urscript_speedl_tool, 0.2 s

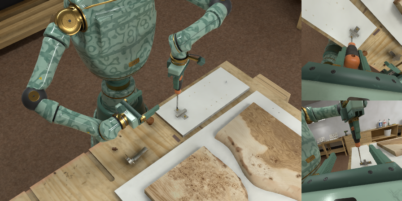R -30 1212 1112, 76 -10 64, 65 -1 -76, 96. L 93 1189 1186, 0 100 0, -43 0 -90, 32. Base. Camera 2274, -1 74 68, 100 1 0

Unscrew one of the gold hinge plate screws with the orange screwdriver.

speedl(in_tool([0.000, 0.000, 0.000, 0.00, 0.00, 0.00]), a=5) # right
rq_move(33) # right
speedl(in_tool([-0.003, 0.000, 0.001, 0.00, 0.03, 1.92]), a=5) # left
rq_move(204) # left
set_base([0.000, 0.000, 0.00])
